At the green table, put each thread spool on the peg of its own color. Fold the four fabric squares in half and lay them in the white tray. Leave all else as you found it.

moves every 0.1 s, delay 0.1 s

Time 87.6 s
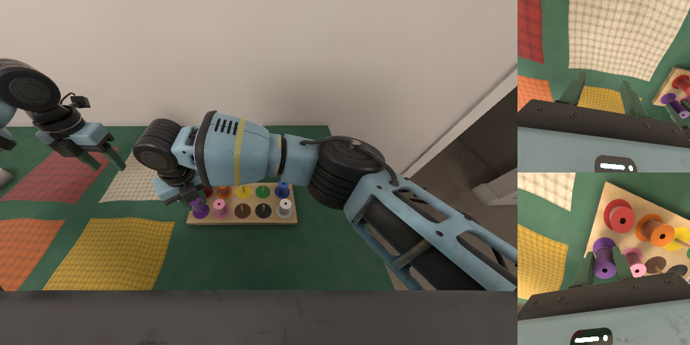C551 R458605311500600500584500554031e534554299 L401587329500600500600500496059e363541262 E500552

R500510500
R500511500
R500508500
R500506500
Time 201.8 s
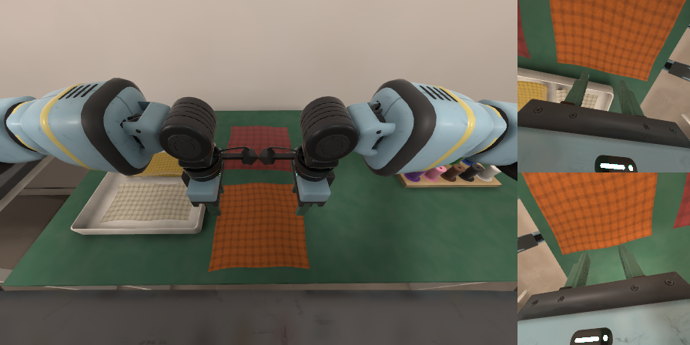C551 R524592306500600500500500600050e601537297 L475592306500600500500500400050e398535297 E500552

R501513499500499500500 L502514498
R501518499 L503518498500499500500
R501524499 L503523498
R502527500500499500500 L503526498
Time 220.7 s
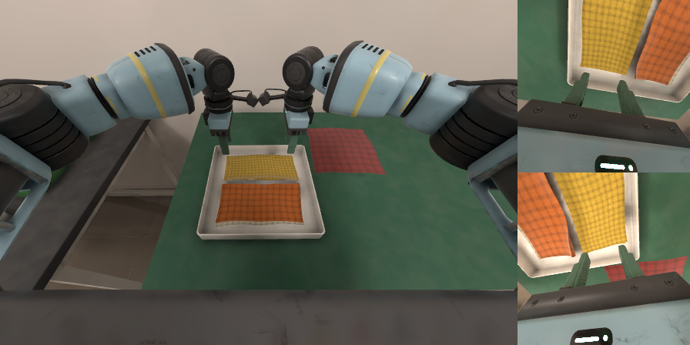C551 R524591355500600497500503600050e581535304 L476591355500600497500497400049e418536304 E500552

R500500502
L500500501
hold
hold
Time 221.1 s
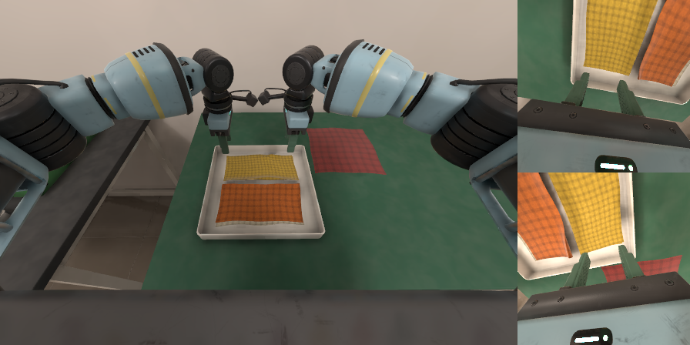C551 R524591356500600500500500600050e581535304 L475591356500600500500500400049e418536304 E500552

hold
B500498500
B501494500
B503490500
B504487500
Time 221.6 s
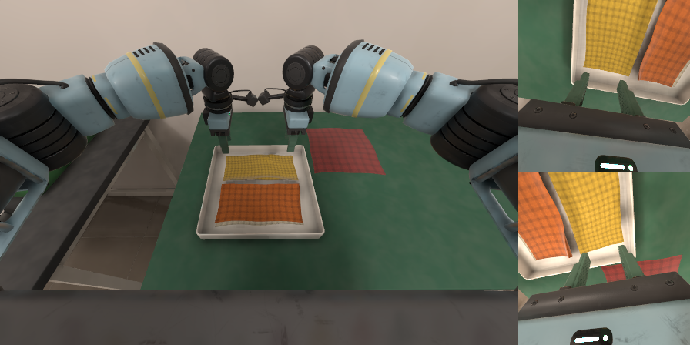C551 R524591356500600500500500600050e581535304 L476591356500600500500500400049e418536304 E500552

B504484500
B504480500
B505477499
B506474499
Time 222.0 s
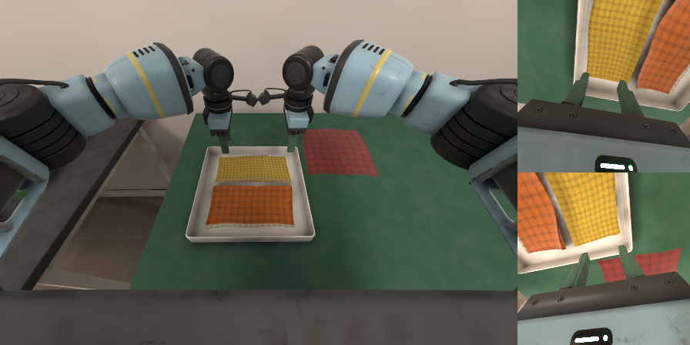C551 R524591355500600500500500600050e582535304 L475591356500600500500500400049e419536304 E500552

B507471500
B508468500
B508467500
B508465499
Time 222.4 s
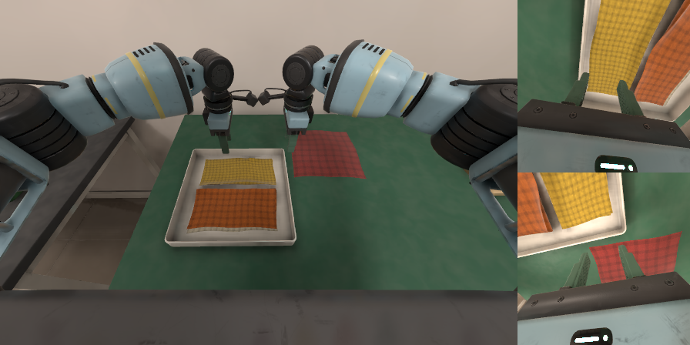C551 R524591355500600500500500600050e581535304 L475591356500600500500500400049e418536304 E500552

B509464499
B509463500
B509463500
B509463499
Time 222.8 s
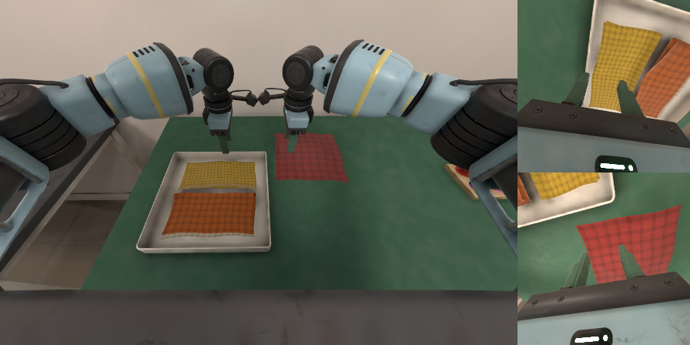C551 R524591356500600500500500600050e581535304 L475591356500600500500500400049e418536304 E500552

B509462499
B508463500
B508464500
B508466499
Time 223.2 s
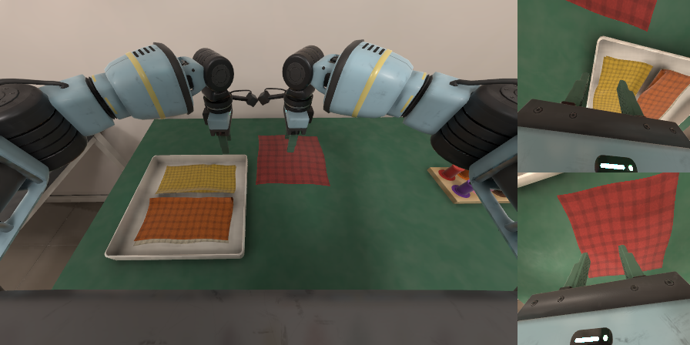C551 R524591355500600500500500600050e581535304 L475591356500600500500500400049e418536304 E500552

B508468499
B507470500
B507472500
B506475500
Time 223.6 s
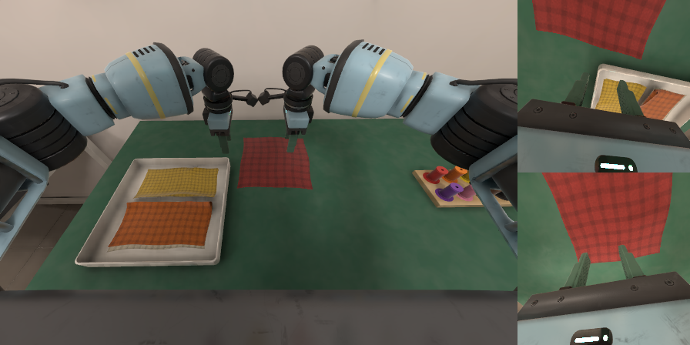C551 R524591355500600500500500600050e581535304 L475591356500600500500500400049e418536304 E500552

B505478500
B505481500
B504485499
B503489499
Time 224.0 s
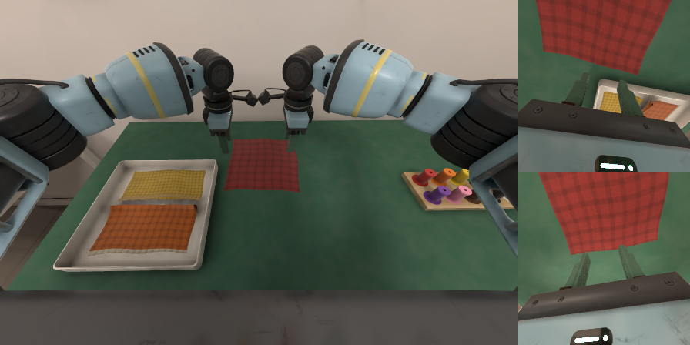C551 R524591356500600500500500600050e581535304 L475591356500600500500500400049e418536304 E500552

B502492500
hold
hold
hold
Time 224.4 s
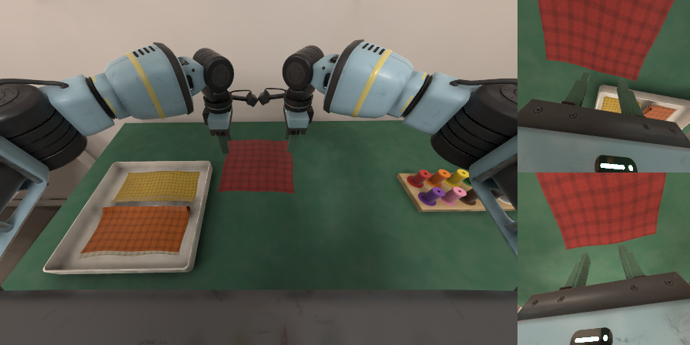C551 R524591355500600500500500600050e581535304 L475591356500600500500500400049e418536304 E500552

hold
hold
hold
R500504501 L500503501
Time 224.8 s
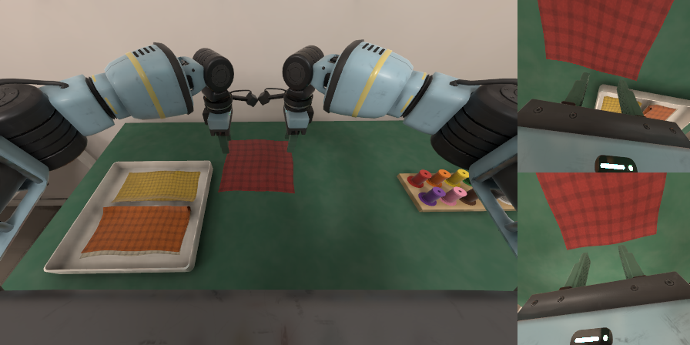C551 R524591355500600500500500600050e581535304 L475591356500600500500500400049e418536304 E500552

R500508502 L500508503
R500514504500501500500 L502514506500501500500
R500519505500502500500 L503518507
R500525506500502500500 L502523508500501500500
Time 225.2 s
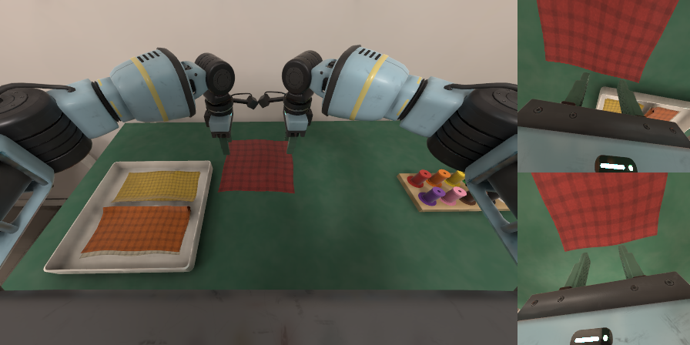C551 R524595357500600500501500600050e580537304 L476595357500600500499500400049e419538304 E500552

R500528506 L502526509501502500500
R500529504 L502527506
R500527502500501500500 L501526503
R500523502 L500523501500500500500
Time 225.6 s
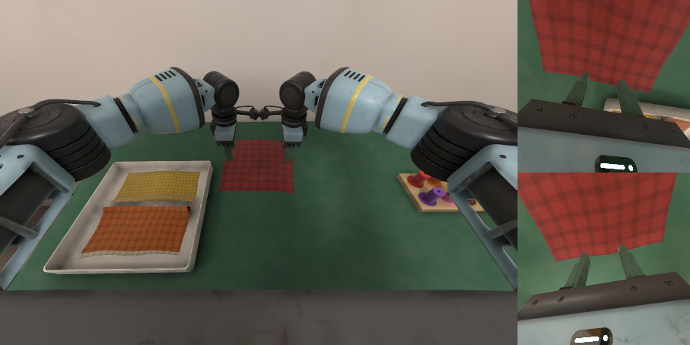C551 R524605358500600499502501600050e578544305 L477604360500600500497500400049e423544305 E500552

R500518501e498506499 L500518501
R500513500 L500513500
R500508500 L500508500
R500507500 L500506500
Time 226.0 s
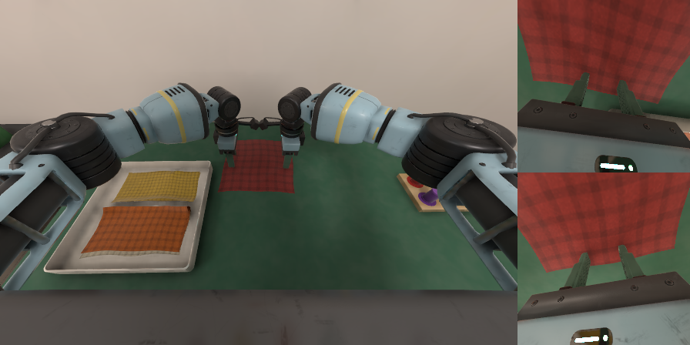C551 R524615359500600500503500600050e576548305 L477614361500600500497500400049e425549305 E500552

R500506500 L500506500
R500506500 L500506500
R500505500 L500504500
L500503500
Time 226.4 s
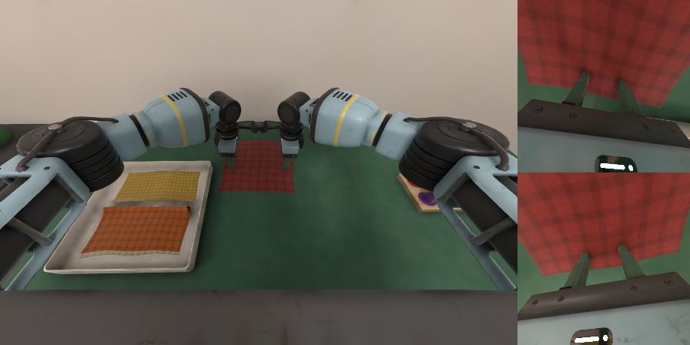C551 R524618359500600500503500600050e576549304 L477616361500600500497500400049e425550305 E500552

hold
hold
R500503500500500500495 L500503500499500500496
hold
R500503500501500500497
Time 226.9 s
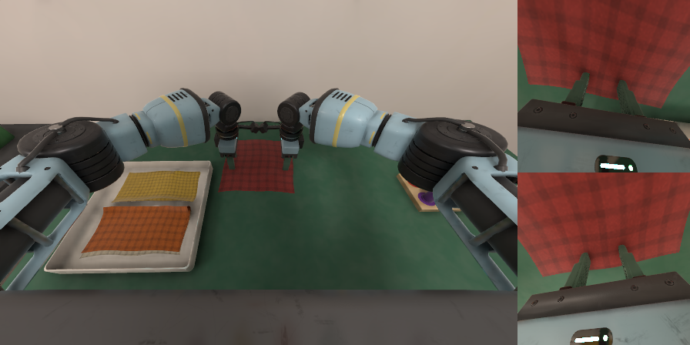C551 R524618359500600499503501600045e576549305 L477617361500600500497500400046e425550305 E500552

L500503499500500500497
Le500497501
R500503501
hold
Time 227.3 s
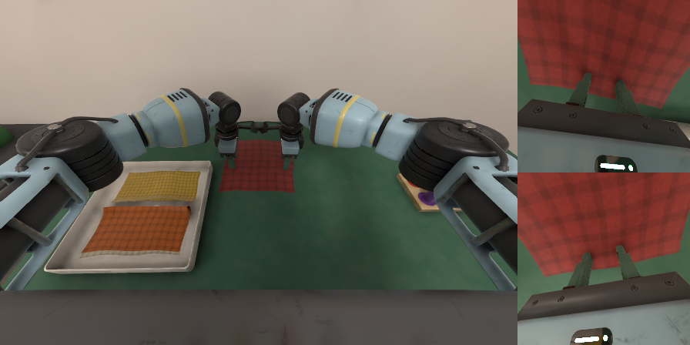C551 R524618359500600500503500600043e576549305 L477617361500600501497501400042e425550305 E500552

hold
R500503501500500500496 L500503500499500500497
hold
hold
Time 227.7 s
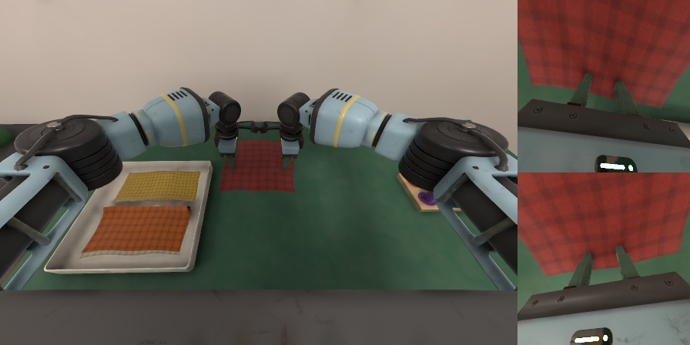C551 R524618359500600499503501600039e576549305 L477617361500600500497500400039e425549305 E500552

hold
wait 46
R500503501501500500494 L500503499500500500494
hold
hold
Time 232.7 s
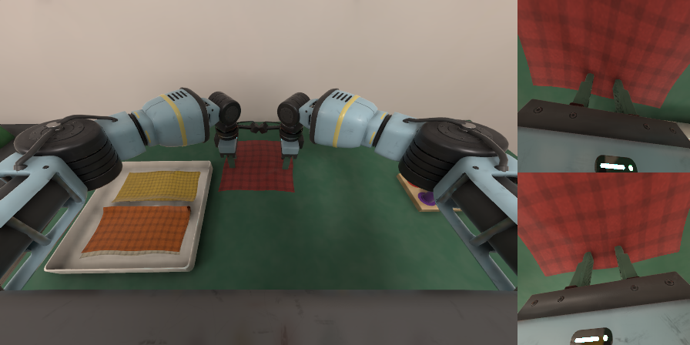C551 R524618359500600500503500600034e576549305 L477617361500600501497501400034e425549305 E500552

hold
hold
R501503502500500500494 L499503500499500500494
hold
R501503501501500500497
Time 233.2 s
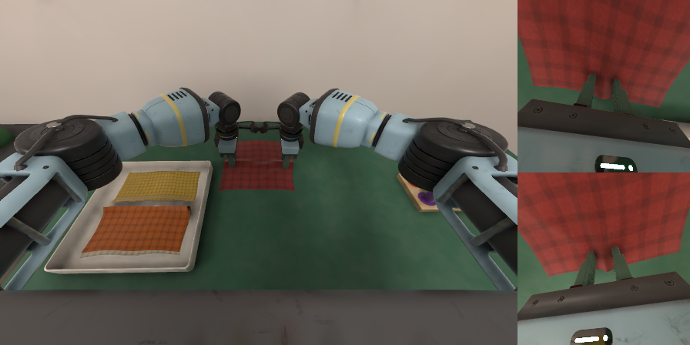C551 R524618359500600499503501600028e576549305 L477617361500600500497500400028e425549305 E500552

hold
hold
hold
R500503501500500500497 L500503500500500501494
hold
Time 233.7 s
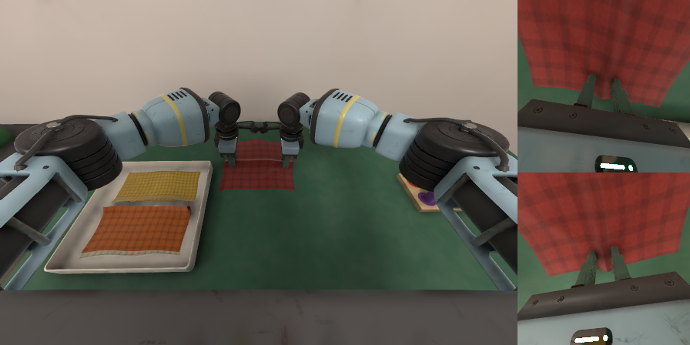C551 R524618359500600500503500600025e576549305 L477617361500600500497500400028e425549305 E500552

R501503501500500500497
hold
R501503501501501500496 L500503500499500500494
hold
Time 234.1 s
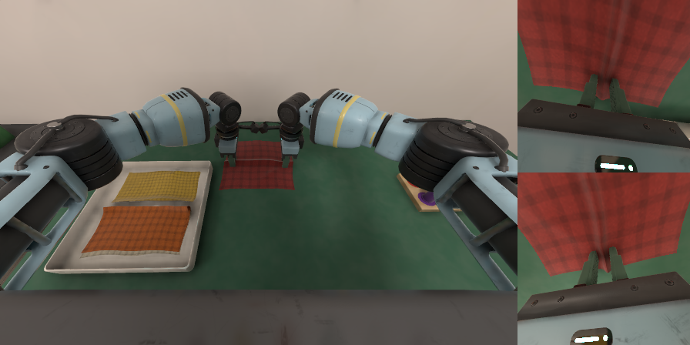C551 R524618359500600499503501600021e576550305 L477617361500600501497501400022e425549305 E500552

R500503501500500500497
hold
R500503502500500500493 L499503500500500500492
R501503501501500500493 L500503500500500500492
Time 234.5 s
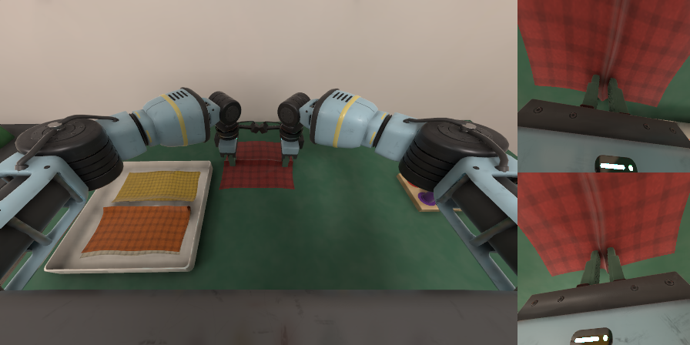C551 R524618359500600500503500600015e576550305 L477617361500600500497500400017e425549305 E500552

R501503501501500500495 L500503500499500500495
hold
hold
hold
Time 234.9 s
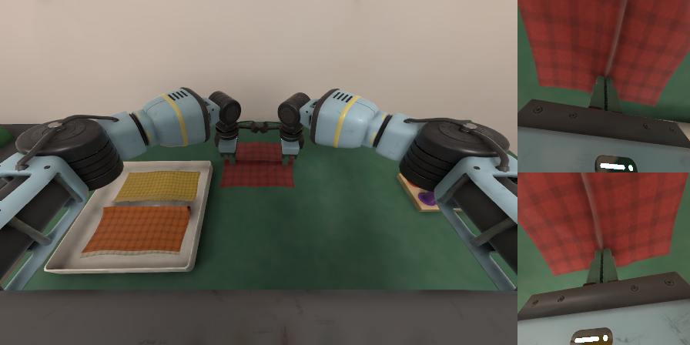C551 R524618359500600500503500600002e577550305 L477617361500600500497500400002e425549305 E500552

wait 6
R500500501 L499501500
R500498501 L499498500
R501493500 L500494500
R501488499 L500489500
R500485500 L500485499
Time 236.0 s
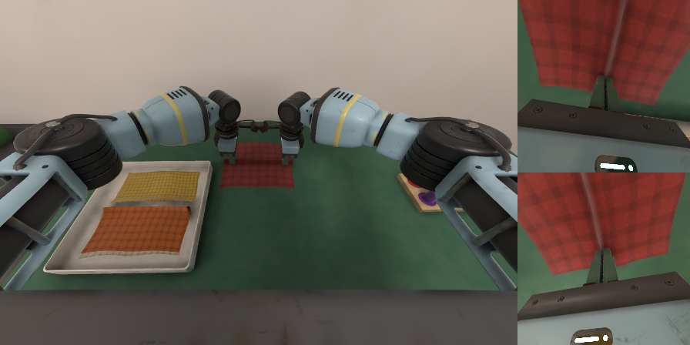C551 R524617359500600500503500600002e577549304 L477615361500600500497500400002e425549305 E500552

R500483500 L500483500
R500480500 L500481501
R501478500e502486501 L500478500
R500476500e501485501 L500477500
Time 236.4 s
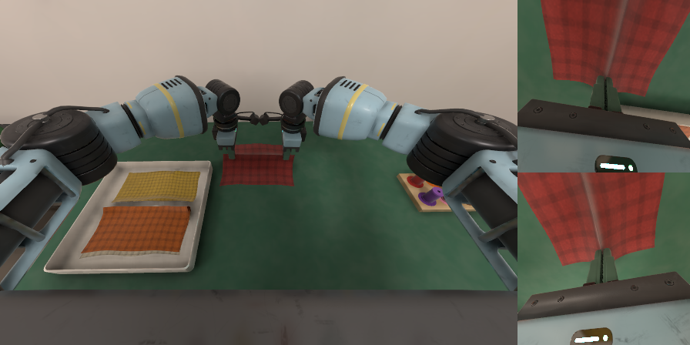C551 R524609359500600501503499600002e578545304 L477608361500600500497500400002e424545305 E500552

R500476500e501487500 L499477500
R500477500e499488501 L500477500
R500477500e500488500 L500477500
R500476500 L500477500
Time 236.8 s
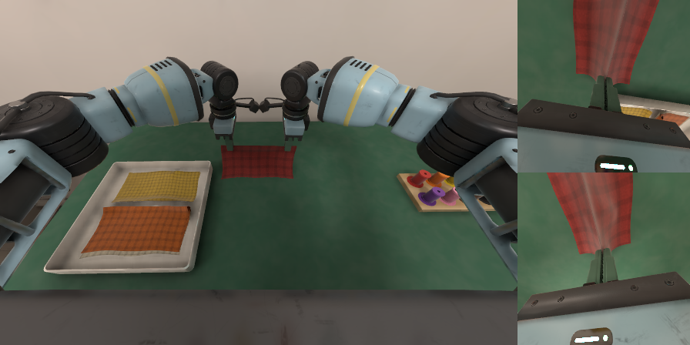C551 R524600359499600501503499600002e579539305 L477599361500600500497500400002e423540305 E500552

R500476499 L500477500
R500477500 L500477500
R501478500 L500478500
R500479500 L500480500e501487499
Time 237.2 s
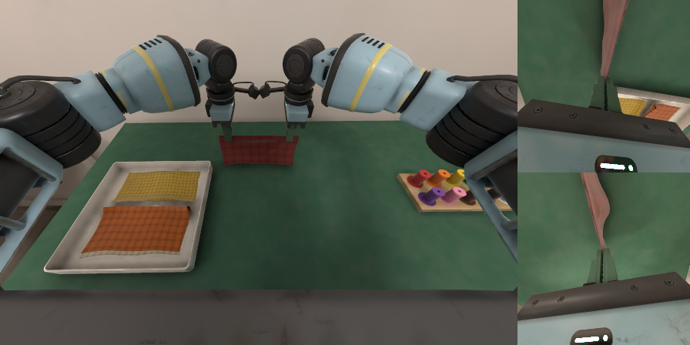C551 R524588359500600500503500600002e579534305 L477587361500600500497500400002e423535305 E500552

R500481500 L500482500
R500485500 L500485500
R500488500 L500489500
R500492500 L499492501
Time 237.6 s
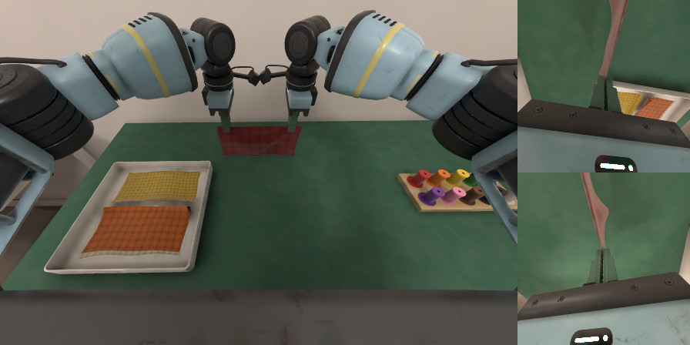C551 R524579359500600501503499600002e578530304 L477579361500600500497500400002e424531305 E500552

R500494500 L499495501
L500497500
hold
hold
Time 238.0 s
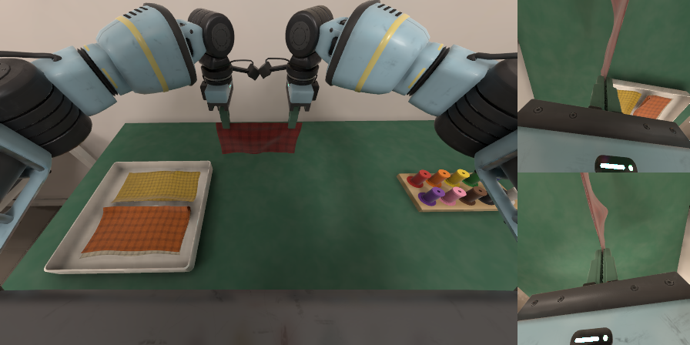C551 R524576359499600500503500600002e578529304 L477576361500600500497500400002e424529305 E500552

hold
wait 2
B500501500
B499504500
B499508500
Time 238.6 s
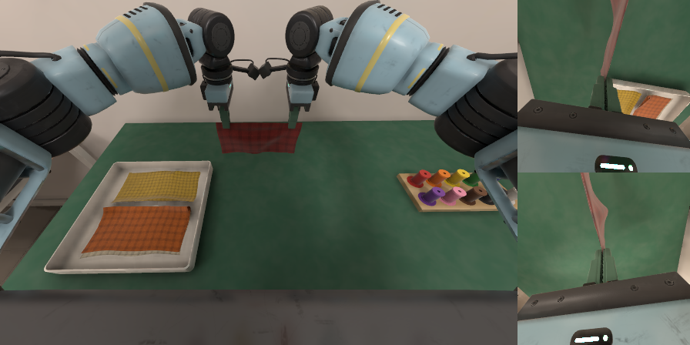C551 R524577359499600500503500600002e578529304 L477576361500600500497500400002e424529305 E500552

B498511500
B498515500
B497519500
B497522500
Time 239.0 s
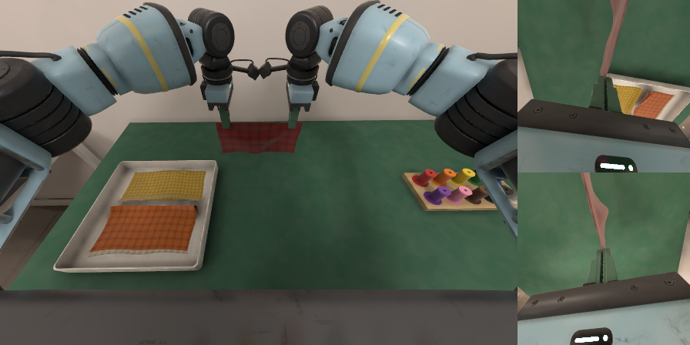C551 R524577359499600500503500600002e579529304 L477576361500600500497500400002e425529305 E500552

B496525501
B496528501
B496530500
B495532500
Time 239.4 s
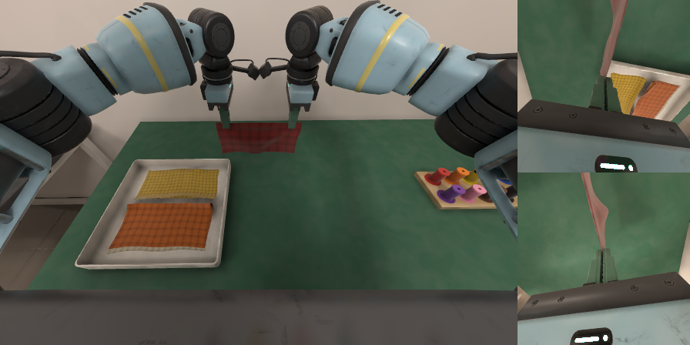C551 R524577359499600500503500600002e578529304 L477576361500600500497500400002e424529305 E500552

B495534500
B495536500
B494537501
B494537501
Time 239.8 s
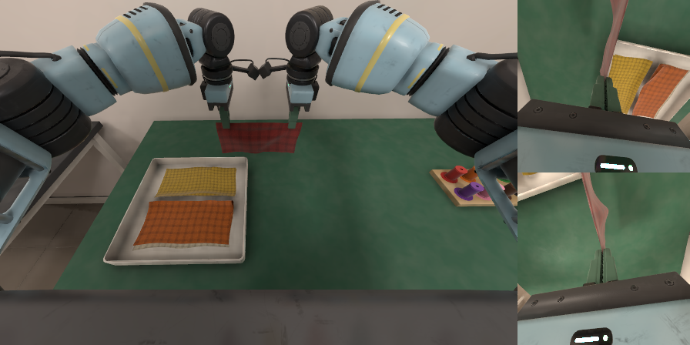C551 R524577359500600500503500600002e580529305 L477576361500600500497500400002e426529305 E500552

B494538500
B494537500
B495537500
B495536501
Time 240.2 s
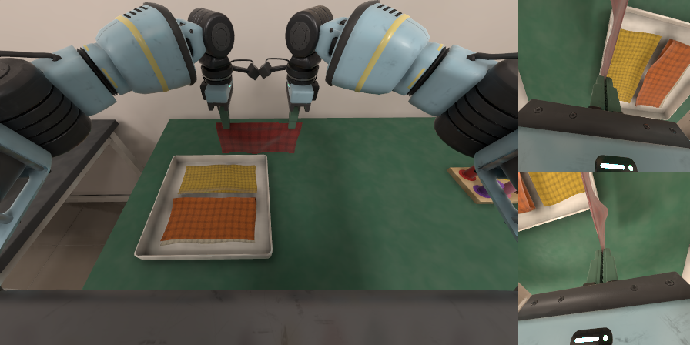C551 R524577359500600500503500600002e580529305 L477576361500600500497500400002e426529305 E500552

B495535501
B495533500
B495531500
B495529500
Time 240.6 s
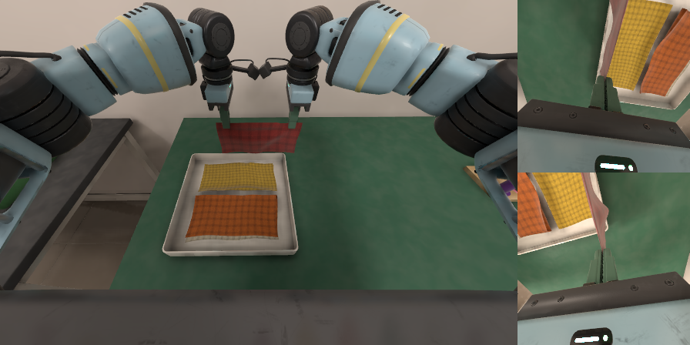C551 R524577359500600500503500600002e580529305 L477576361500600500497500400002e426529305 E500552

B496526500
B497523500
B497519501
B498516501
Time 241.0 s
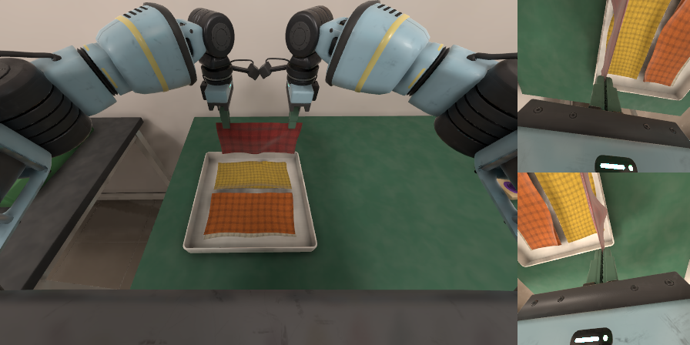C551 R524577359500600500503500600002e579529304 L477576361500600500497500400002e426529305 E500552

B498512500
B499509500
B499505500
hold
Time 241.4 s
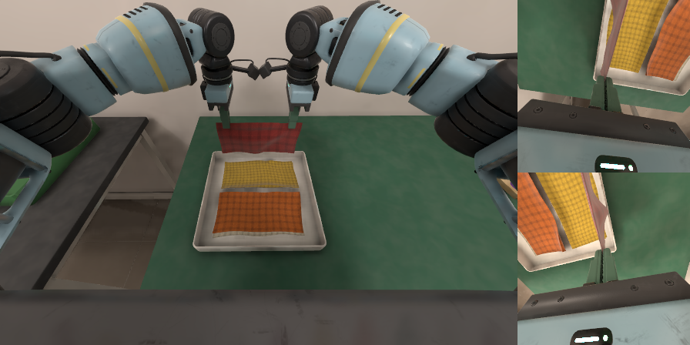C551 R524577359500600501503500600002e578529304 L477576361500600500497500400002e425529305 E500552

hold
hold
hold
R500501502500499500500 L500502501500499500500
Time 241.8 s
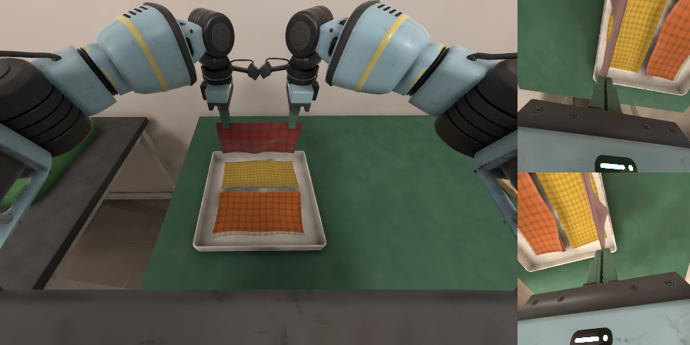C551 R524577359500600500503500600002e578529304 L477576361500600500497500400002e424529305 E500552

R501503503 L501504501500498500500
R501506504500498500500 L501507500501498500500
R502508504500497499500 L501509500502498500500
R501511503502498499500 L501511500503499500500
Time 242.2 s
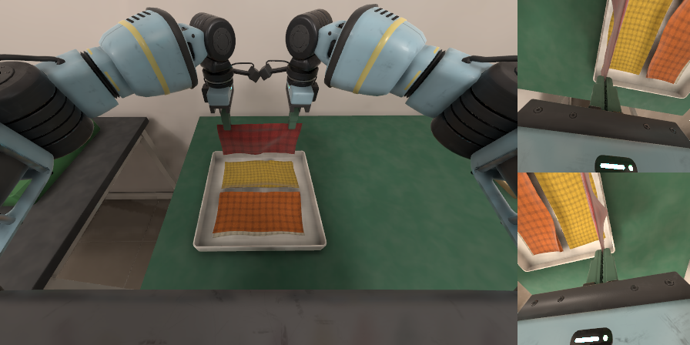C551 R525578361500600500501500600002e577530304 L477579361500600501500501400002e424530305 E500552

R500513501504499500500 L500512500504500500500
R501514500504500500500 L500514498504500500500
R501514499504500500500 L500514497504500500500
R500514497505500500500 L500513495505500500500
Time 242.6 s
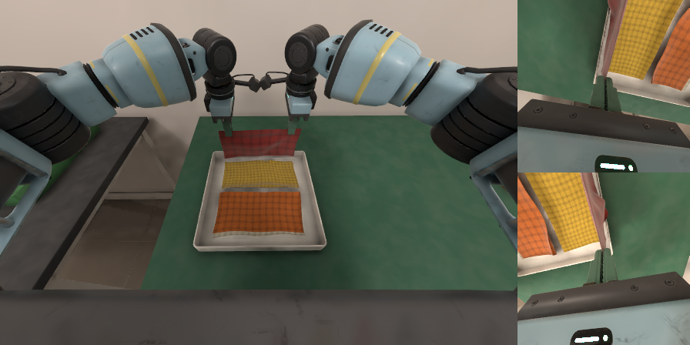C551 R525584361500600505500495600002e579533304 L477584361500600506500506400002e421533305 E500552

R500512494505500500500 L500511493505500500500
R500510491505500500500 L500509492505500500500
R500509490505500500500 L500508491506500500500
R500509490506500501500 L500509490506500500500
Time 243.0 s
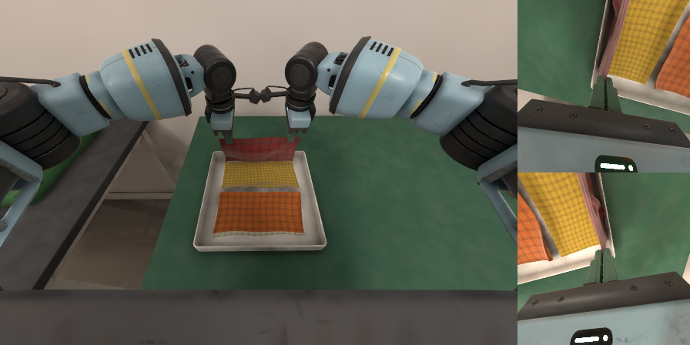C551 R525589358500599513500487599002e584535303 L478589357500599514500514401002e416535304 E500552

R500509490506500501500 L500509489505500500500e489500497
R500509489505500500500e512501496 L500508489505500500500
R500508489505500500500e509499497 L500507490506500500500
R500507489506500500500 L500508490506500500500
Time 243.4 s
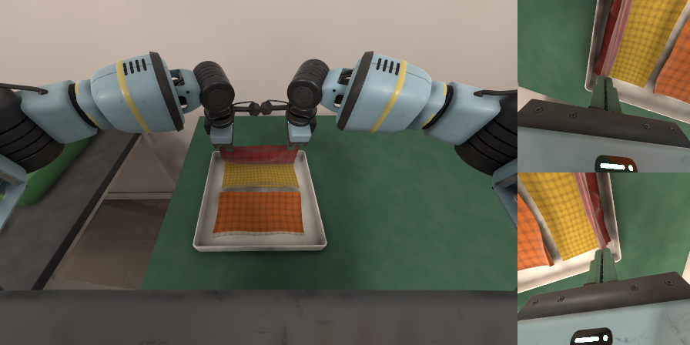C551 R525593353500598522500478598002e590536302 L477593353500597523500523403002e411535302 E500552

R500509489506500500500 L500509490505500500500
R501509490505500500500 L500509490505500500500
R501509490505500500500 L500509490505500500500
R500509490505500500500 L500508490505500500500
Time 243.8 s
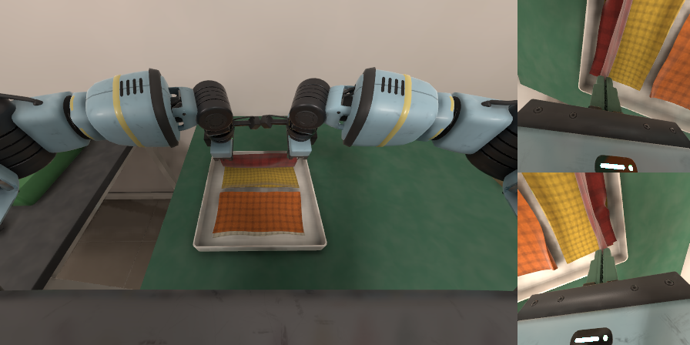C551 R525597348500595530500470595002e594537300 L478597348500595531500531405002e407537301 E500552

R500509490505500500500 L500508490505500500500
R500509490505500500500 L500509490506500501500
R500509490506500500500 L500509490506500501500
R500509490506500500500 L500508490505500500500
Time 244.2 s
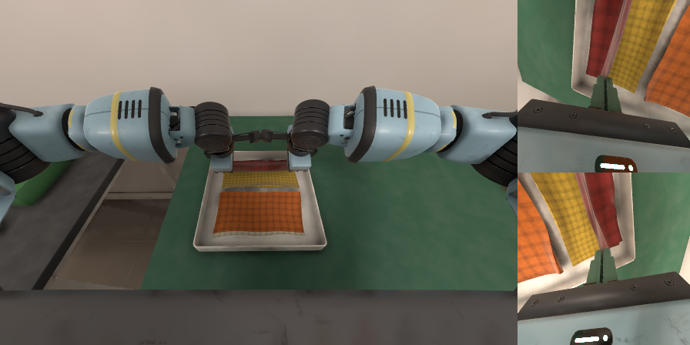C551 R525601344500592538500462592002e597540299 L478601344500592539500539408002e405539300 E500552

R500509489505500500500 L500509490505500500500
R500509490505500500500 L500509490505500500500
R500509490505500500500 L500508490505500500500
R500509489505500500500 L500508490505500500500
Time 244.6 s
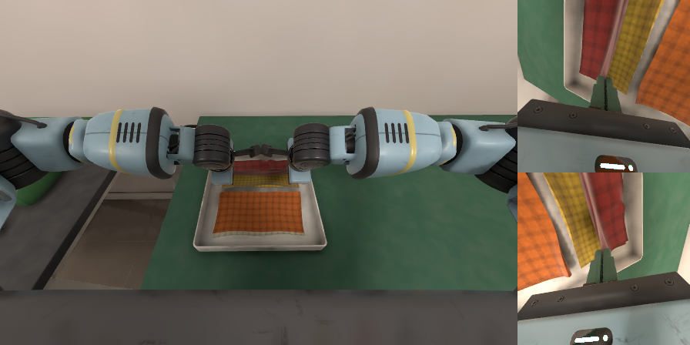C551 R525605339500589546500454589002e599542298 L478604339500589546500546411002e403541299 E500552

R500508490505500500500 L500509490505500500500
R500507492505500500500 L501507492505500500500e501502500
R500507493504500500500 L501505493504500500500
R500505495503500500500 L500504495
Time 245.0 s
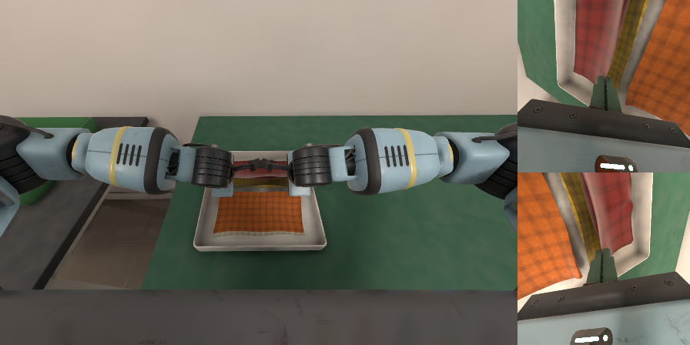C551 R525609335499585552500448585002e600546297 L478608335500585553500553415002e403544299 E500552

R500503496 L500504496501500500500
R500501498
L500501499501500500500
L500500500
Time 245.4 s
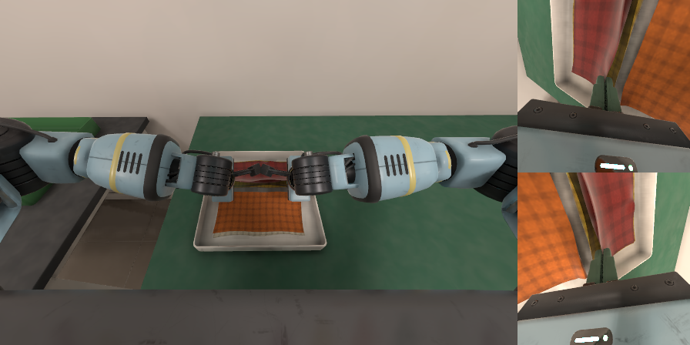C551 R525610334499584554500446584002e600547297 L478609334500584554500554416002e403545299 E500552

hold
R500500500500500500514 L500500500500500500514
hold
L500500500
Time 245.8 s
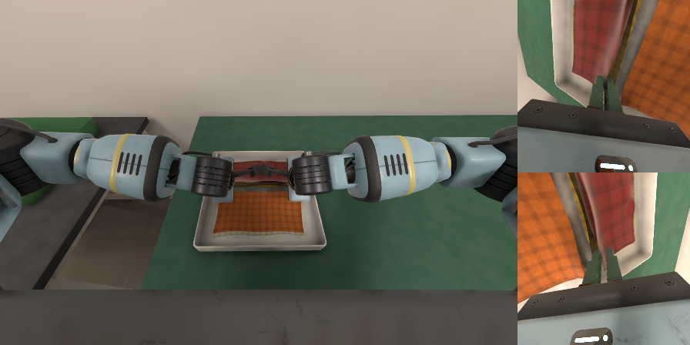C551 R525610334500584554500446584016e600547297 L478609334500584555500555416012e403545299 E500552

hold
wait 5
R500498498 L500498498
R500496496500500500503 L500496496500500500503
R501494493 L500493493
